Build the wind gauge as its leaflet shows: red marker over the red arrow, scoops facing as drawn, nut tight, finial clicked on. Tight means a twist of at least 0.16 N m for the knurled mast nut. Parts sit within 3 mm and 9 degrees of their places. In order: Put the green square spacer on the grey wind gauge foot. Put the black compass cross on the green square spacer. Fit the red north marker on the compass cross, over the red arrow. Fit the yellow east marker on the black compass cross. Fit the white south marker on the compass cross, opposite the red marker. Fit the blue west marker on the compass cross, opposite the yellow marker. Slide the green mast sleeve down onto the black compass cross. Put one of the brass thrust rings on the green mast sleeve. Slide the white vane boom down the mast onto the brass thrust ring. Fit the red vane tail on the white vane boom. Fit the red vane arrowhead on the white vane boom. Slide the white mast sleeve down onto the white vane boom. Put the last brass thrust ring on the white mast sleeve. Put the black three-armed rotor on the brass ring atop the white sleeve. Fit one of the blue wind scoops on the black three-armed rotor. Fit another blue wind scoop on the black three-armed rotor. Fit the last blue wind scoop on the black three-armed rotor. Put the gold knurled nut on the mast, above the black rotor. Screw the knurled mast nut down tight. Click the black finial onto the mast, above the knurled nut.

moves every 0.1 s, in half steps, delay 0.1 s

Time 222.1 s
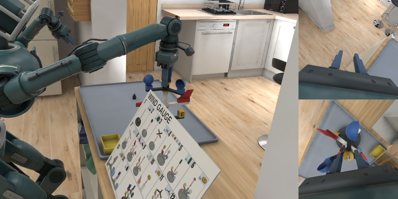C524 R517599509500600500473500404037e453566477 L393600658541574553580499440034e319606656

R500500500500400500500
R500502500500422500484
R502500499500460500500
R500500500500488500500
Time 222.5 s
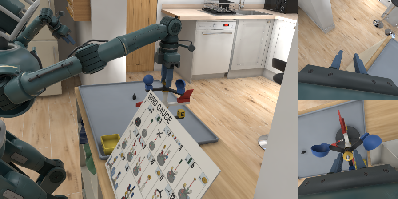C524 R517599509500600500537500407030e454567476 L393600658541574553580499440034e319606656

hold
R502500499500516500500
R502500499500550500500
R502500499500582500500
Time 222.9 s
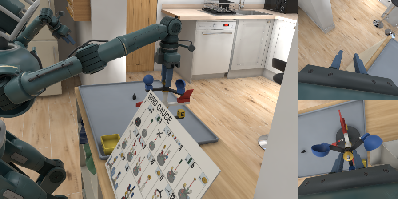C524 R517599509499600500529500404029e454567477 L393600658541574553580499440034e319606656

R502500499500602500500e495492504
R502500499499608498500
R502500499499604498500
R502500499500582500500
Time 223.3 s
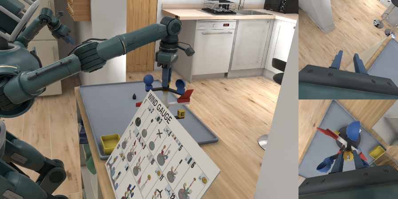C524 R517599509500600501457500410029e453566477 L393600658541574553580499440034e319606656

R502500499500544500500
hold
hold
R502500499497526500500
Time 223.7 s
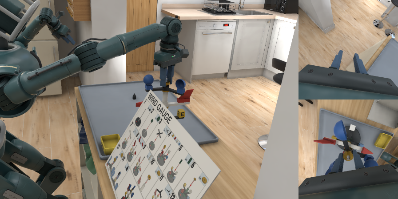C524 R517599509499600501433500426029e453565477 L393600658541574553580499440034e319606656

R502500499497554500500
R502500499500570500500
R500500500500576500500
R502500499500572500500
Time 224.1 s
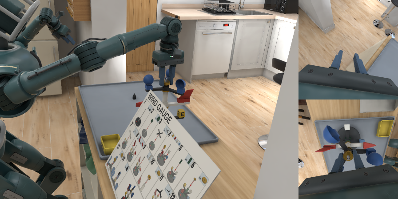C524 R517599509499600501409500458029e453565477 L393600658541574553580499440034e319606656

R502500499500562500500
R502500499497538500500
hold
R502500499500502500500
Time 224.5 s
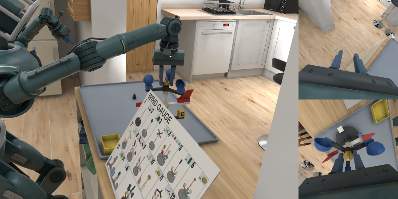C524 R517599509500600500400500494029e453565477 L393600658541574553580499440034e319606656

hold
hold
R500500500500526500500
R500500500500554500500
R502500499500570500500
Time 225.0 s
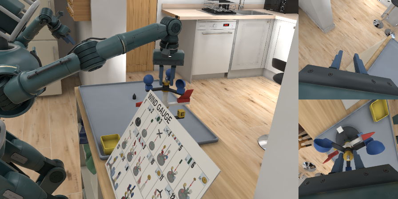C524 R517599509500600501400500502029e453565477 L393600658541574553580499440034e319606656

R502500499500574500500
R502500499500572500500
R502500499498562501500
R502500499498538501500
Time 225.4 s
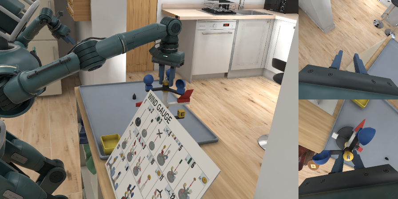C524 R517599509500600501415499553029e453564477 L393600658541574553580499440034e319606656

hold
hold
hold
R502500499499502498510
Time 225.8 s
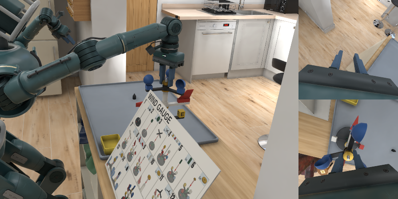C524 R517599509499600500425499566029e453564478 L393600658541574553580499440034e319606656

R502500499499502498508
R500500500500500500500
hold
R498500501500480500500
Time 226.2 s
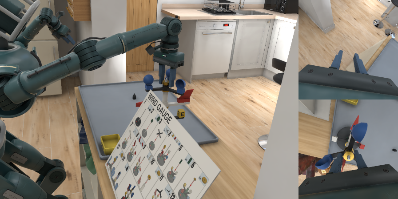C524 R517599509500600500426500567037e452564478 L393600658541574553580499440034e319606656

R500500500500446500500
R500500500503418500500
R500500500501400502500
R500500500500394500500
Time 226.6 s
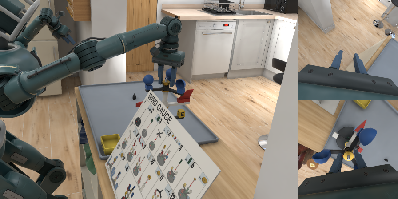C524 R517599509500600501407499536037e453565477 L393600658541574553580499440034e319606656

R501500502500392500500
R500500500500394500500
R500500500500392500500e499496498
R500500500501392502500
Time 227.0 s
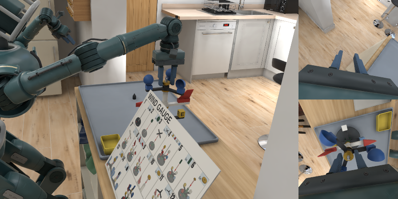C524 R517599509499600500409499458037e453566477 L393600658541574553580499440034e319606656

R500500500503394500500
R500500500502394499500
R500500500500394500500
R500500500500398500500
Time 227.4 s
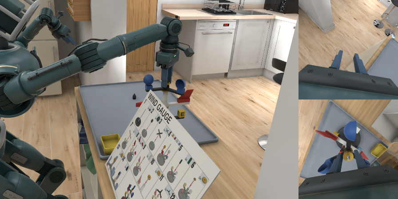C524 R517599509500600501468500405037e453566476 L393600658541574553580499440034e319606656

R501500502500406500500
R500500497500432500500
R500500500500468500500
R500500500500492500500
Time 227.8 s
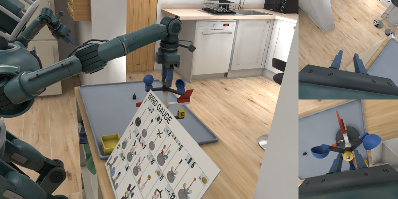C524 R517599509500600500533500406037e454566476 L393600658541574553580499440034e319606656

hold
hold
R498500501
R497500502500500500484
hold
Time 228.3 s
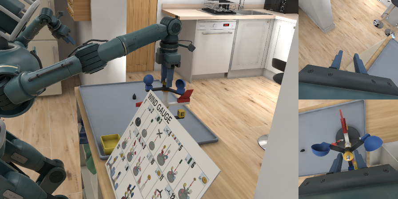C524 R517599509500600500537500407037e454566476 L393600658541574553580499440034e319606656

hold
R498500501
R498500501500504500500
R498500501500524500500
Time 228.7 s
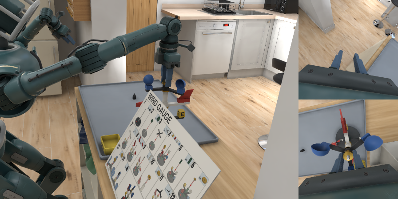C524 R517599509500600500537500407028e454566476 L393600658541574553580499440034e319606656

R498500501500540500504
R498500501500532500500
hold
hold
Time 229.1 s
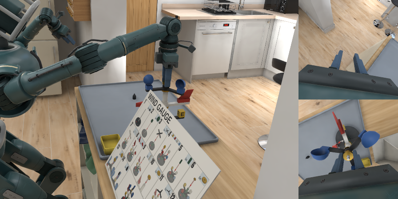C524 R517599509500600500519500402028e454566476 L393600658541574553580499440034e319606656

hold
hold
R498500501500530500500
R498500501500558500500
R498500501500572500500
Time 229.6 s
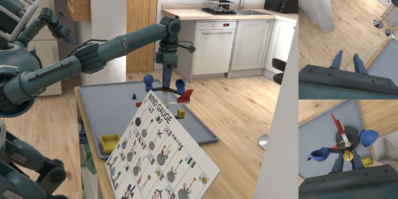C524 R517599509500600500515500401028e453566476 L393600658541574553580499440034e319606656

R501500502500578500500
R500500500500574500500
R500500500500564500500
R500500500500538500500
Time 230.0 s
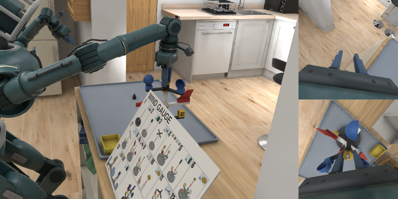C524 R517599510500600500457500410028e453566476 L393600658541574553580499440034e319606656

hold
hold
R500500500500504500500
hold
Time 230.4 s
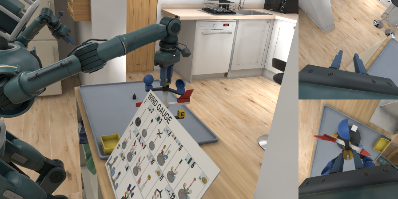C524 R517599510500600501443500418028e453566476 L393600658541574553580499440034e319606656

hold
R502500499500502500511
hold
R500500500
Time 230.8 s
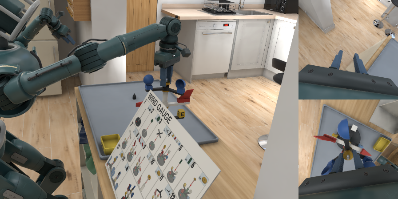C524 R517599510500600501443500418030e453566476 L393600658541574553580499440034e319606656

hold
R498498501
R490486507499498498500e491486501
R481476514499496498491e487478499
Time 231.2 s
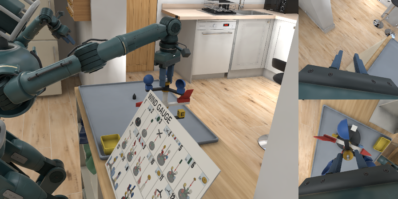C524 R517599510500600501442500418039e453566476 L393600658541574553580499440034e319606656

R479478518498490497500
R482488520495484494500
R478510541495474489500
R469528567492466486500
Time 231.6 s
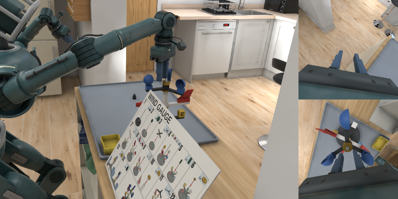C524 R513595513503600498448500414030e451561475 L393599658541574553580499440034e319606656

R470540581491462481500
R471546586495458479500
R471548583496456478500
R474546580498454477500
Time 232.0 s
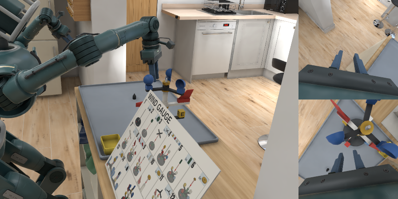C524 R507602527515599495470500404030e450560474 L393600658541574553580499440034e319606656

R476544579500452476500
R478544578501452477500
R476544579504452478500
R474542580505452476500e504506512
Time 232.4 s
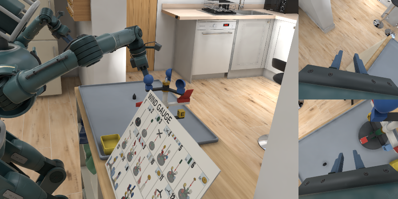C524 R501613547535594504510500401030e451561476 L393600658541574553580499440034e319606656

R473542582508452477500e503506515
R471544586511452477500
R470548588512454479500
R467548594513454481500
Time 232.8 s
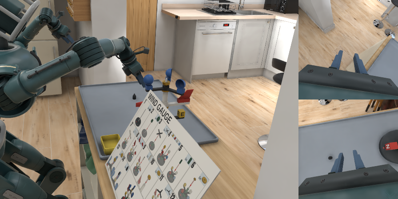C524 R495622565546586524545500411030e452563480 L393600658541574553580499440034e319606656

R467546591513460483500
R468544582512466486500
R477534561510476490500
R487520539506486495500
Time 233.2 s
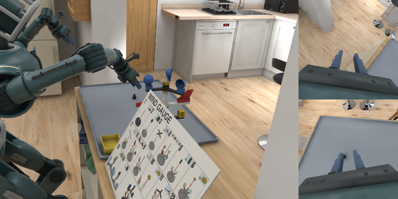C524 R488631583546577543568500426030e454570488 L393600658541574553580499440034e319606656

R496508518503494498500
hold
hold
R500500500
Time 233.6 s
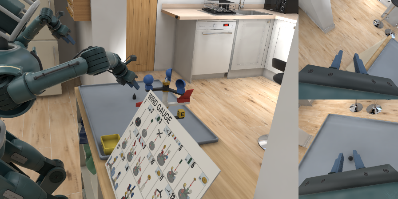C524 R486635590545574550575500433030e455573490 L393600658541574553580499440034e319606656

R500504500
R500520500
R500536500e503512508
R500546500e504518509
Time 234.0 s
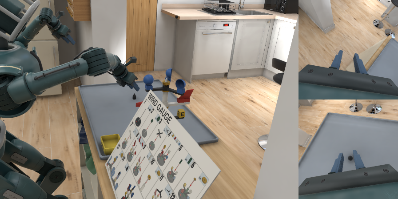C524 R486638590545574550574500433030e455574491 L393600658541574553580499440034e319606656

R500550500e504522509
R501542502
R502530499
R500516500
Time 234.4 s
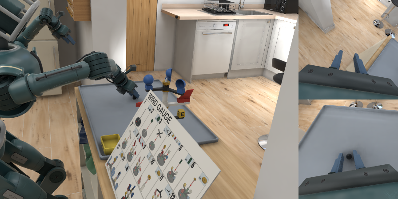C524 R486648590545574550574500433030e456578493 L393600658541574553580499440034e319606656

hold
R500500500500500500470
hold
hold
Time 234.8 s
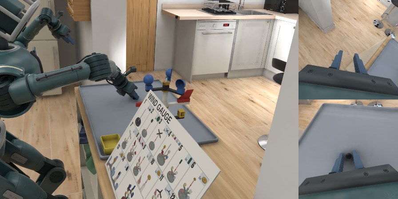C524 R486649590545574550574500433023e456579493 L393600658541574553580499440034e319606656

hold
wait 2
R499498498
R491486491
R485472479500502500500
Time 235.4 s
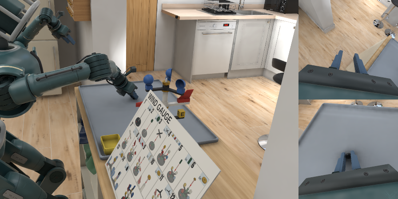C524 R486649590545574550574500433016e456579493 L393600658541574553580499440034e319606656

R490462465500506500500
R500456456500510500500
R518446440500512500500e493460446
R532436425500512500500e489456431
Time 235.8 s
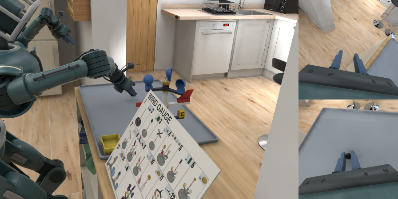C524 R484641583547574549571500430016e456574486 L393600658541574553580499440034e319606656

R539432417498514501500e487462428
R540434419498518501500e484468430
R542434418500520500500e481472433
R542434418500520500500e480476435
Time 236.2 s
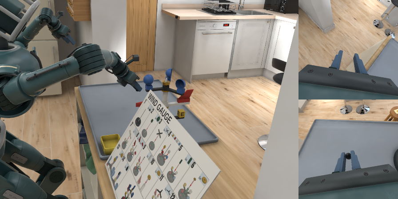C524 R492627566552574543563500423016e453565470 L393600658541574553580499440034e319606656

R542434418500520500500e479480441
R542434418500520500500e477482445
R542436418498520501500e476486450
R540434416498520501500e476488453
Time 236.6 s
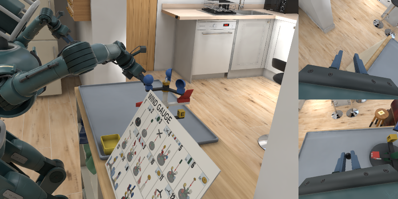C524 R501612548558574535551501414016e448561457 L393600658541574553580499440034e319606656

R540434419500520500500e477490458
R540432419500518500500e479492461
R540436422500516500500e481494467
R534446431500512500500e484496475
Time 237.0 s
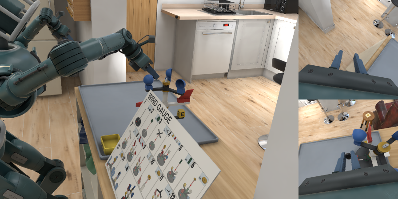C524 R510597530562574526538501408016e443559447 L393599658541574553580499440034e319606656

R527458448499508498500
R518472467499506498500
R508488484
hold
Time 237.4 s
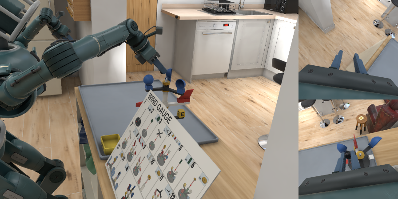C524 R515588518564574522532501405016e440558443 L393600658541574553580499440034e319606656

R500500500
hold
R500500500
R505500489
R510502476
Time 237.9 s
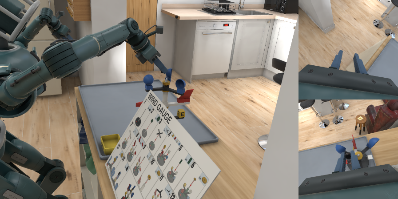C524 R516587517564574522532500405016e440558442 L393600658541574553580499440034e319606656

R510502473
R511504477
R508504484
R505506486
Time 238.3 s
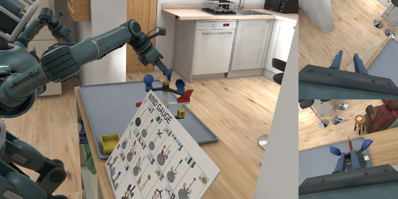C524 R518588512564574522532501405016e440560439 L393600658541574553580499440034e319606656

R503506490
R503508493
R500512497
R500514500
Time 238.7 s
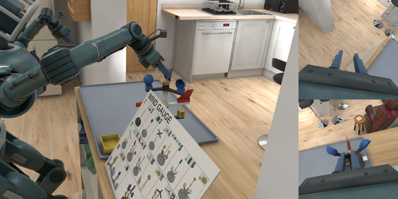C524 R519590510564574522532501405016e440561438 L393600658541574553580499440034e319606656

R500514500
R500514500
R500514500
R500514500
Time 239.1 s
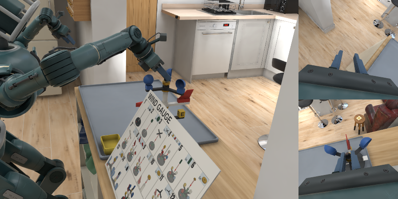C524 R519592510564573522532500405016e440562437 L393600658541574553580499440034e319606656

R500518500
R500524500
R500526500
R500528500
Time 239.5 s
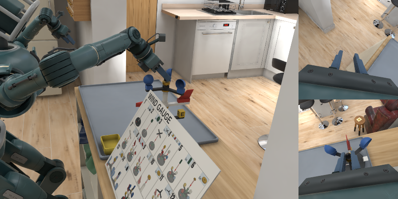C524 R519593510566572522532500405016e440563437 L393600658541574553580499440034e319606656

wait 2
R500520500
R500512500
R500504500
R500498500
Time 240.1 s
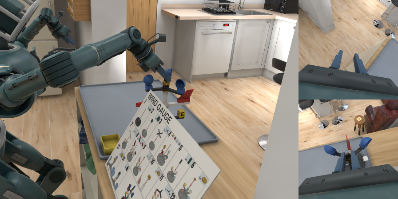C524 R519593510565573522532500405016e440563437 L393600658541574553580499440034e319606656

R500496500
hold
hold
R500498500
R500500500502500499513
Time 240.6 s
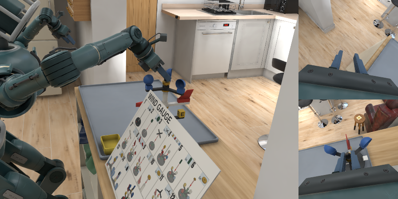C524 R519593510564574522532500405016e440563437 L393599658541574553580499440034e319606656

hold
hold
hold
R497500500
R488488497e490488497
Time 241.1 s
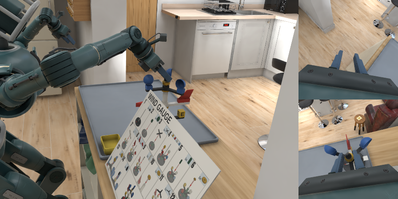C524 R519592510564573522532501405029e440563437 L393599658541574553580499440034e319606656

R475474493500500500540
R459456488500500500540
R446442480498500501540
R438434479498500501538
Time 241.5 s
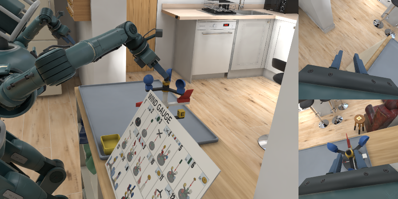C524 R515589509564573522531501405037e437560435 L393600658541574553580499440034e319606656

R435432478
R439436480
R445444483
R461460487
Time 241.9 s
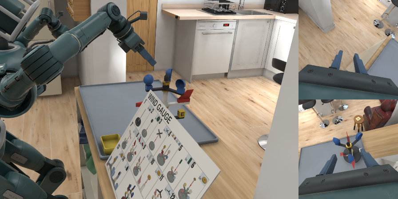C524 R500572504564574522532501405078e430558429 L393600658541574553580499440034e319606656

R475474493
R490488497
R497496500
hold
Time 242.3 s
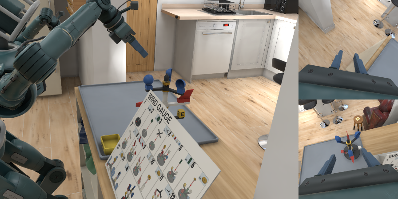C524 R494566502564574522532500405080e428556428 L393600658541574553580499440034e319606656

hold
hold
hold
hold
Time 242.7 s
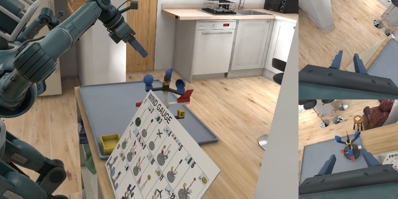C524 R493566502564574522532500405080e428556428 L393600658541574553580499440034e319606656

hold
hold
hold
hold
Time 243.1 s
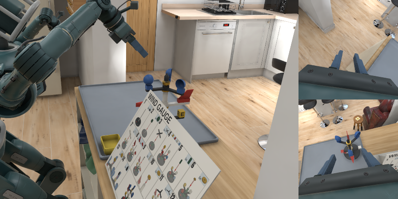C524 R494566502564574522532500405080e428556428 L393600658541574553580499440034e319606656

done
